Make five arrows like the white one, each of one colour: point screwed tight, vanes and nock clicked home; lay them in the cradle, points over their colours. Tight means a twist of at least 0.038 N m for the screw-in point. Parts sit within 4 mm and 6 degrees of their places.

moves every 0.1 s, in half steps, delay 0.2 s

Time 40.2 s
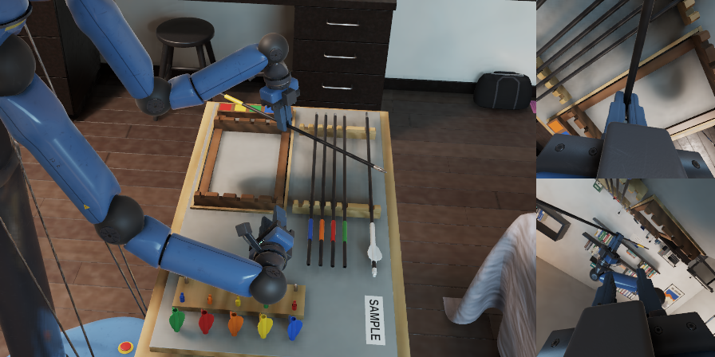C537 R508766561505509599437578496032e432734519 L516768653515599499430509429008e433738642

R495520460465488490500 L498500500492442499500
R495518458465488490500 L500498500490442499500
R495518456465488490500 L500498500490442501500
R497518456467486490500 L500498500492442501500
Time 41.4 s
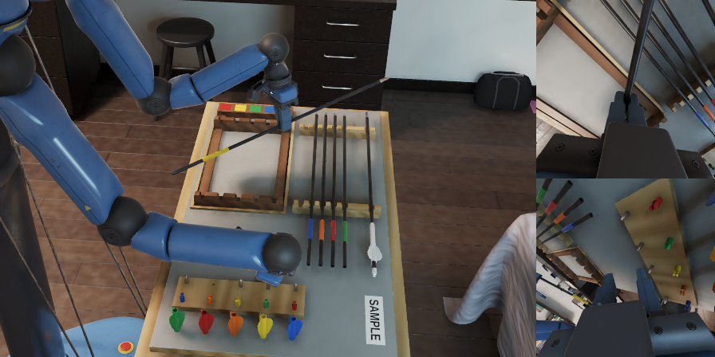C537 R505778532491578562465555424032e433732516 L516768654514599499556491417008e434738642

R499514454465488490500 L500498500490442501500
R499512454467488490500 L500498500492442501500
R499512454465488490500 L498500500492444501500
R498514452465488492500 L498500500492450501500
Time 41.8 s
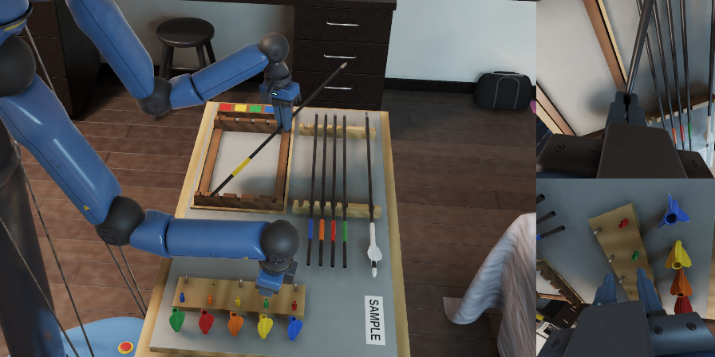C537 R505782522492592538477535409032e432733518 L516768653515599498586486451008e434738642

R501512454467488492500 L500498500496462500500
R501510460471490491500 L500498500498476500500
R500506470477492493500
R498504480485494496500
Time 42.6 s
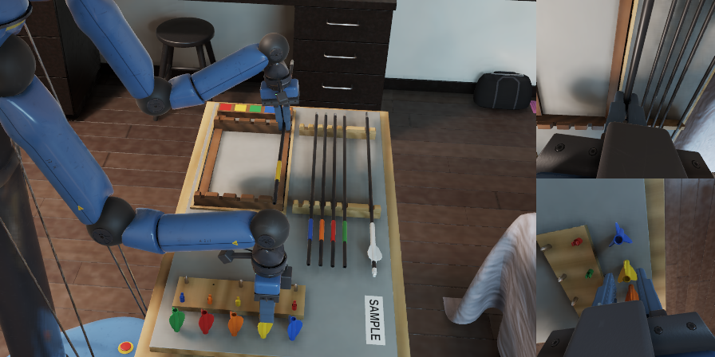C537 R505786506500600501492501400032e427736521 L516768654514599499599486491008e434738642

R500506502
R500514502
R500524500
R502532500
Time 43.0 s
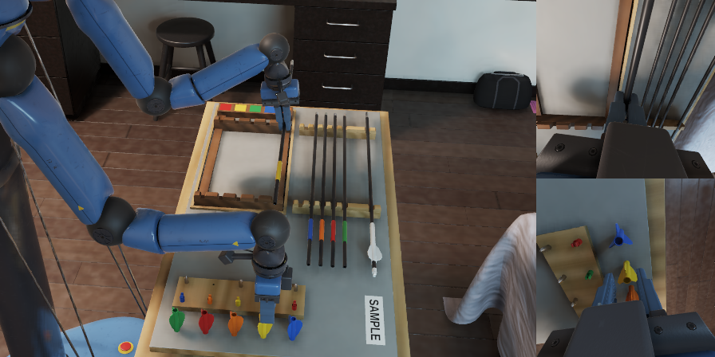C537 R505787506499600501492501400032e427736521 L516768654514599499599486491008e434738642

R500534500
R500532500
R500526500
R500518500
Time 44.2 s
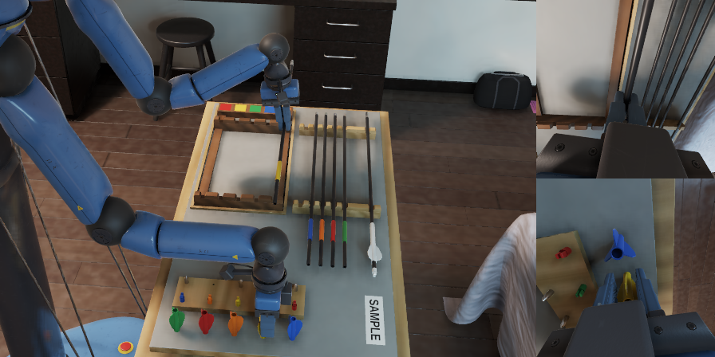C537 R505797506500600500492500400022e427736521 L516768654514599499599486491008e434738642

hold
hold
R498492500
R498484500
R500474500
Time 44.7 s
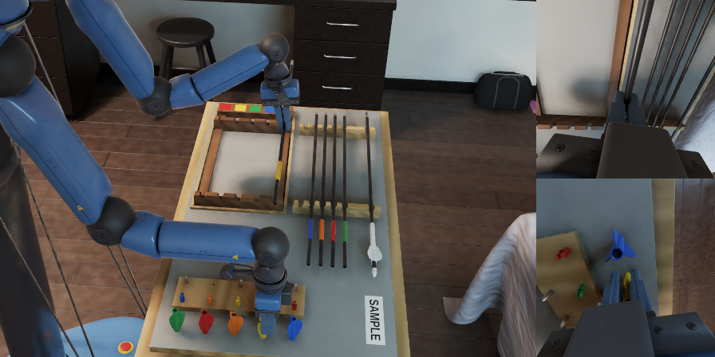C537 R505797506500600500492500400016e427736521 L516768654514599499599486491008e434738642

R500466500
R500462504504500500500
R499466510508500501500
R501472522516500500500
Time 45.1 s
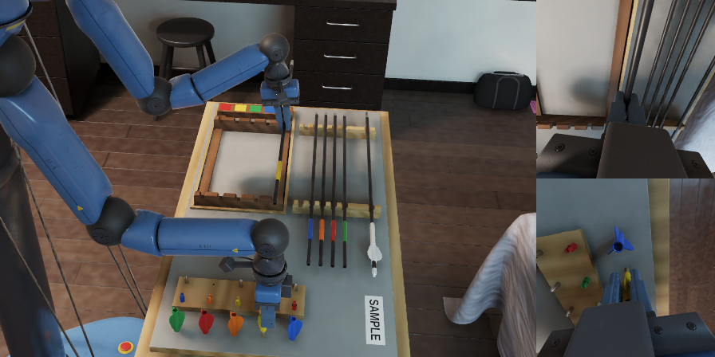C537 R505792506500600500492500400016e427736521 L516768654514599499599486491008e434738642

R504478534526502499500
R505482540534502498500
R503484544538500498500
R504484548540500495500
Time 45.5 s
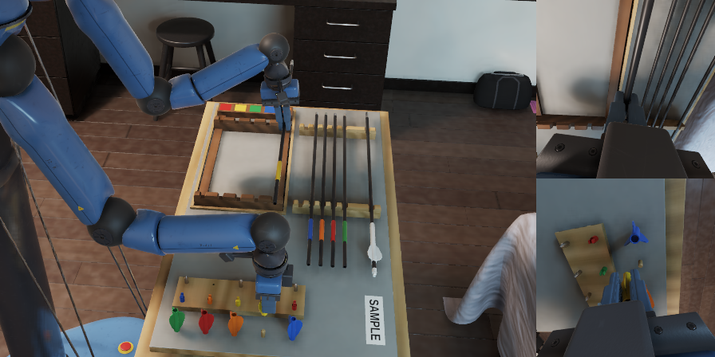C537 R506785512501599516491516402016e427736520 L516768654514599499599486491008e434738642

R504484548538500496500
R503484546538500498500
R503482546538500498500
R503482546538500498500
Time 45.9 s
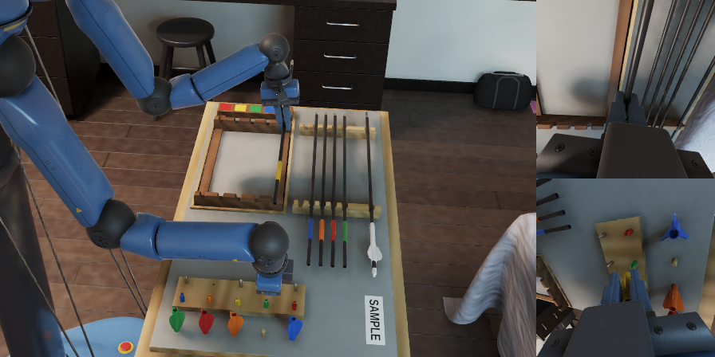C537 R507782523504590543492544410016e427736518 L516768653514599499599486491008e434738642

R503482544538500498500
R503480544540500497500
R503480544540500497500
R503480544538500496500
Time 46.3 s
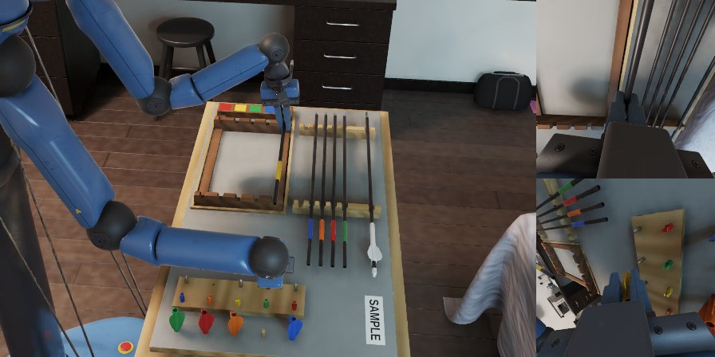C537 R508778533505573568494568427016e428735516 L516768654514599499599486491008e434738642

R503480544538500496500
R501480542538500498500
R503478542538502498500
R503478542538502498500
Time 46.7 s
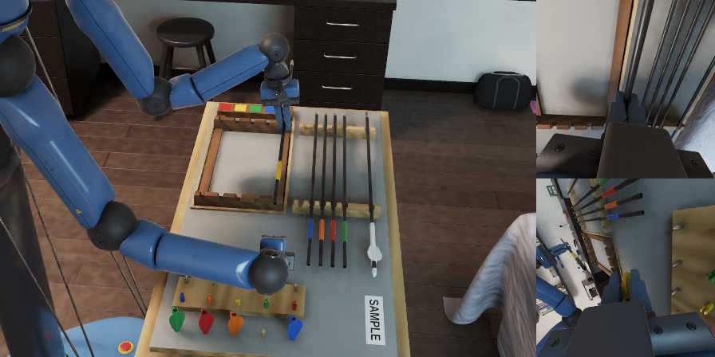C537 R508774543507550586496586450016e428735516 L516768654514599499599486491008e434738642

R503478540538500498500
R502478538538500496500
R502478538536500498500
R502482538532500498500
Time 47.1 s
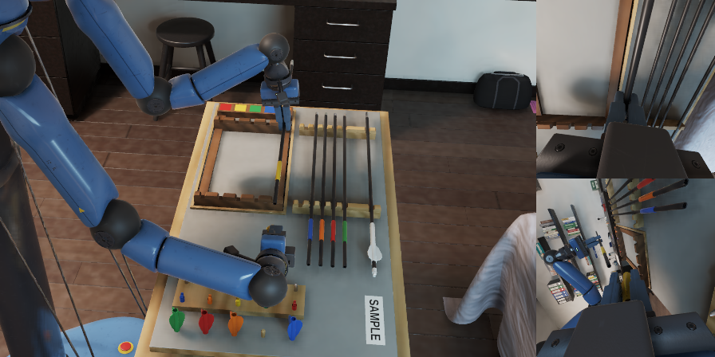C537 R509769552508523597498597477016e430734516 L516768654514599499599486491008e434738642

R502486534524500497500
R501490526514500498500
R500496520506500499500
hold
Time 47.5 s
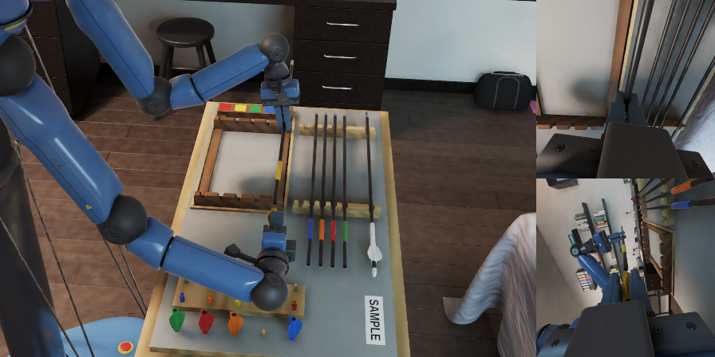C537 R510765560508502600500600498016e433733518 L516768654514599499599486491008e434738642

R498500504
hold
hold
hold
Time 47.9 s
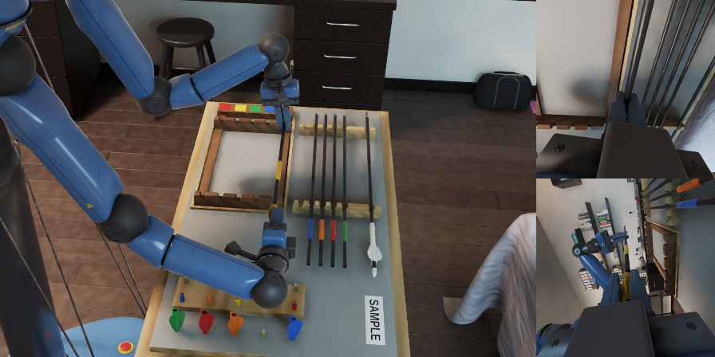C537 R510765562509500600500600500016e434732519 L516768654514599499599486491008e434738642

R500500502
R500500504502500500500
R501500506
R501502506
R501502506
R501500506
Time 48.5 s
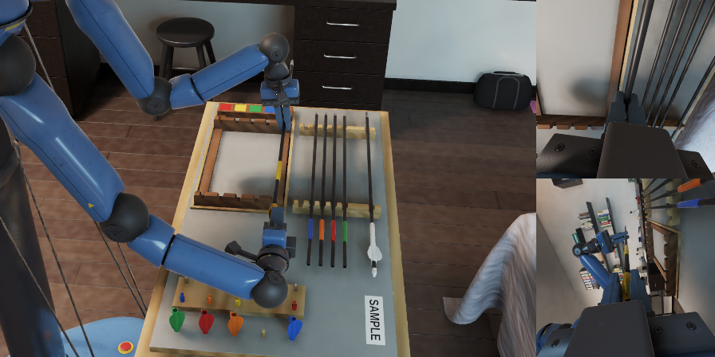C537 R510765563509499600500600501016e434732519 L516768654514599499599486491008e434738642

R501498508
R501498512
R499500512
R499500512
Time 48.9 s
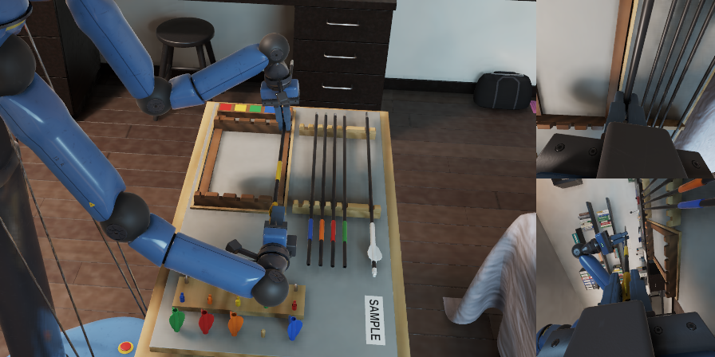C537 R511765564508499600500600501016e434732519 L516768654514599499599486491008e434738642

hold
hold
R500500500
hold
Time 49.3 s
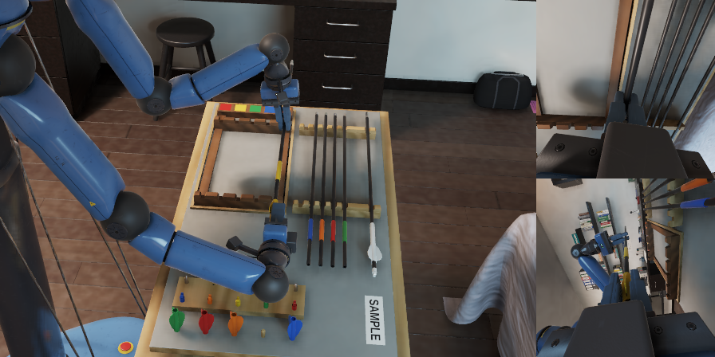C537 R511765566509499600500600501016e434732520 L516768654514599499599486491008e434738642

hold
R499498510
R501498522
R502500538
R504500552
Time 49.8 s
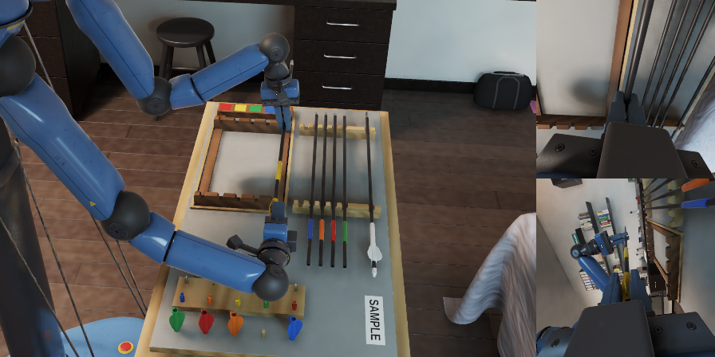C537 R511765568508499600500600501016e434732521 L516768653514599499599486491008e434738642

R503498558
R503498558
R504498550
R503498542
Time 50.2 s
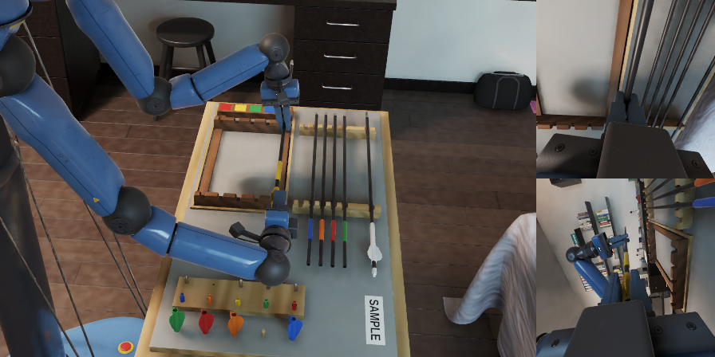C537 R512765579508499600500600501016e434733525 L516768654514599499599486491008e434738642

R502500536
R502500534
R502498536
R500498536
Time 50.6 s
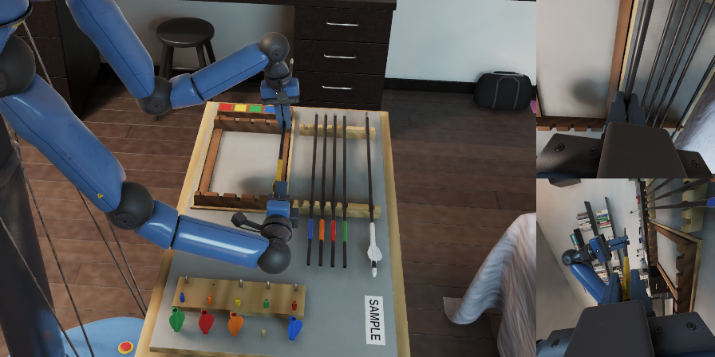C537 R513765587508499600500600501016e435732528 L516768655515599500599485492008e434738642

R500498532
hold
hold
R500498520
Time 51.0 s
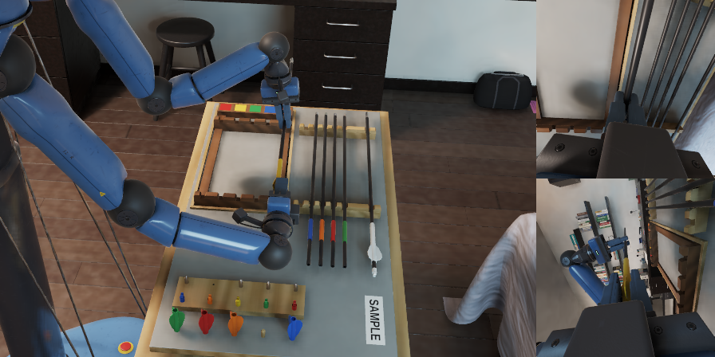C537 R513765590508499600500600501017e436732530 L516768656515599501599485492008e434738642

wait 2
R497498512
R499498506
R498498496
R496500486
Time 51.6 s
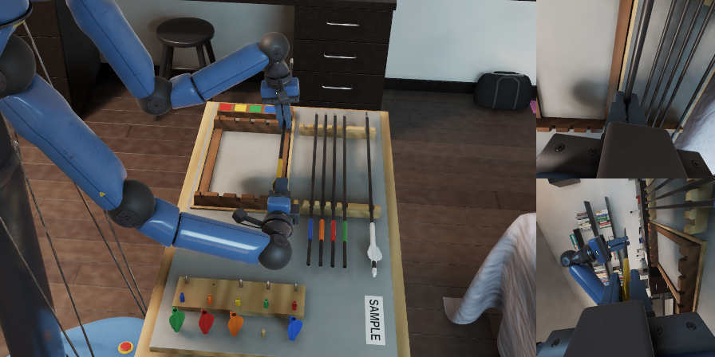C537 R513765589508499600500600501016e435732529 L516768655515599500599485492008e434738642

R499500488
R499500492500500500516
R499498494
hold
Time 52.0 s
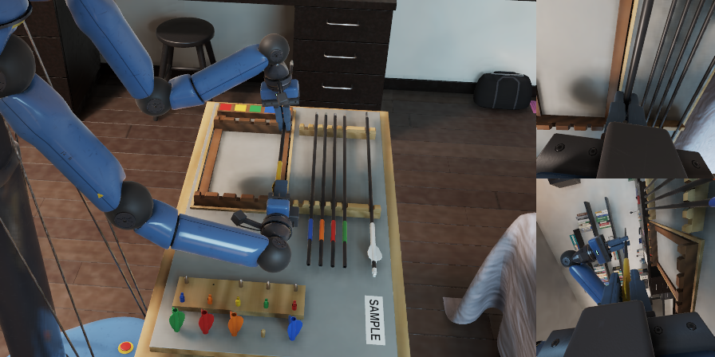C537 R513765587509500600500600500016e435732529 L516768653514599500599486492008e434738642

hold
hold
hold
hold
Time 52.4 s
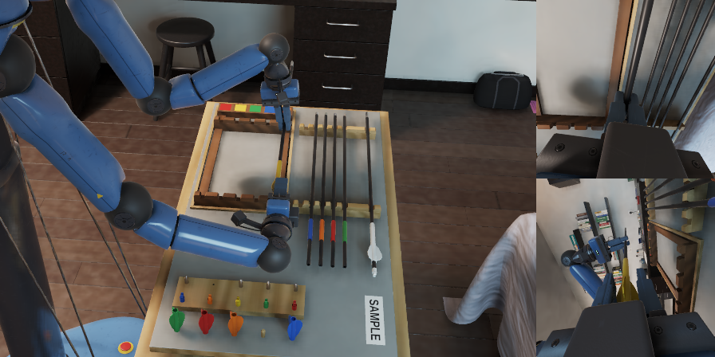C537 R513765587509500600500600500032e434733528 L516768654514599499599486491008e434738642

hold
R498500484
R496500466500500500496
R495500442
R493502424
